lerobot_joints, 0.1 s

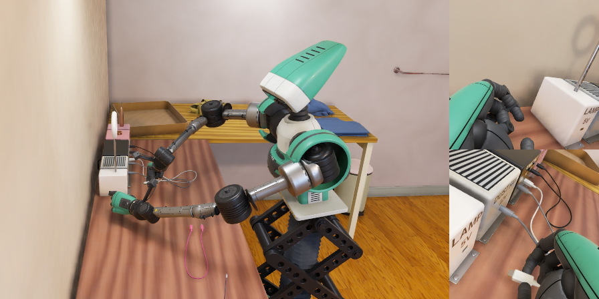R joints 89 43 -100 93 48 -100 146, 561 -286 31, 22 -6 -97, 1 -100 6, 2, tips 15 35 106, 18 58 108, 7 44 64, -10 43 57, -22 42 51. L joints 73 6 -92 44 20 17 111, 656 -152 51, -2 -90 -44, -95 16 -27, 12, tips 17 -28 107, 18 -66 108, 6 -43 74, -10 -41 66, -22 -39 59. Torso joints 217. Base. Camera 607 1370 893, -20 -90 -38, -98 18 7
{"right_j1.pos": 88.8, "right_j2.pos": 42.9, "right_j3.pos": -99.6, "right_j4.pos": 92.6, "right_j5.pos": 47.9, "right_j6.pos": -99.9, "right_j7.pos": 146.5, "right_grip.pos": 2, "right_thumb_x.pos": 15.4, "right_thumb_y.pos": 34.7, "right_thumb_z.pos": 105.9, "right_index_x.pos": 18.3, "right_index_y.pos": 58.2, "right_index_z.pos": 108.0, "right_middle_x.pos": 6.5, "right_middle_y.pos": 44.5, "right_middle_z.pos": 64.1, "right_ring_x.pos": -10.5, "right_ring_y.pos": 43.2, "right_ring_z.pos": 56.6, "right_little_x.pos": -21.7, "right_little_y.pos": 41.7, "right_little_z.pos": 51.2, "left_j1.pos": 73.2, "left_j2.pos": 6.0, "left_j3.pos": -92.1, "left_j4.pos": 43.9, "left_j5.pos": 20.3, "left_j6.pos": 17.3, "left_j7.pos": 110.9, "left_grip.pos": 13, "left_thumb_x.pos": 17.2, "left_thumb_y.pos": -27.6, "left_thumb_z.pos": 106.6, "left_index_x.pos": 17.6, "left_index_y.pos": -65.9, "left_index_z.pos": 108.1, "left_middle_x.pos": 5.9, "left_middle_y.pos": -43.4, "left_middle_z.pos": 74.0, "left_ring_x.pos": -10.0, "left_ring_y.pos": -40.6, "left_ring_z.pos": 66.0, "left_little_x.pos": -21.7, "left_little_y.pos": -39.1, "left_little_z.pos": 59.4, "t1.pos": 217.0, "forward.pos": 0.0, "left.pos": 0.0, "turn_left.pos": 0.0}

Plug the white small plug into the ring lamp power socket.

{"right_j1.pos": 88.3, "right_j2.pos": 42.6, "right_j3.pos": -98.7, "right_j4.pos": 90.7, "right_j5.pos": 46.8, "right_j6.pos": -97.1, "right_j7.pos": 146.9, "right_grip.pos": 0, "right_thumb_x.pos": 16.6, "right_thumb_y.pos": 38.9, "right_thumb_z.pos": 104.3, "right_index_x.pos": 19.1, "right_index_y.pos": 54.0, "right_index_z.pos": 105.8, "right_middle_x.pos": 6.5, "right_middle_y.pos": 44.5, "right_middle_z.pos": 64.2, "right_ring_x.pos": -10.6, "right_ring_y.pos": 43.2, "right_ring_z.pos": 56.5, "right_little_x.pos": -21.3, "right_little_y.pos": 41.7, "right_little_z.pos": 51.3, "left_j1.pos": 73.2, "left_j2.pos": 6.0, "left_j3.pos": -92.2, "left_j4.pos": 43.8, "left_j5.pos": 20.3, "left_j6.pos": 17.3, "left_j7.pos": 110.9, "left_grip.pos": 13, "left_thumb_x.pos": 17.2, "left_thumb_y.pos": -27.4, "left_thumb_z.pos": 106.9, "left_index_x.pos": 17.6, "left_index_y.pos": -65.9, "left_index_z.pos": 108.0, "left_middle_x.pos": 5.7, "left_middle_y.pos": -43.7, "left_middle_z.pos": 73.6, "left_ring_x.pos": -10.0, "left_ring_y.pos": -40.7, "left_ring_z.pos": 65.9, "left_little_x.pos": -21.0, "left_little_y.pos": -38.8, "left_little_z.pos": 58.6, "t1.pos": 217.0, "forward.pos": 0.0, "left.pos": 0.0, "turn_left.pos": 0.0}
